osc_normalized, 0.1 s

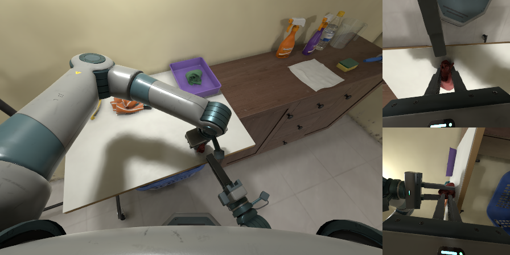R 376 -71 866, 89 46 1, 1 0 -100, 10. L 445 -34 847, 23 11 -97, -44 90 0, 29. Base. Head 0 56. Camera 124 -1 1446, 56 0 -83, 0 -100 0

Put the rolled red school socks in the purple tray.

[0.000, 0.000, 0.000, 0.000, 0.000, 0.000, 0.84, 0.003, 0.003, 0.021, 0.000, 0.000, 0.000, 0.55, 0.000, 0.000, 0.000, 0.000, 0.000]
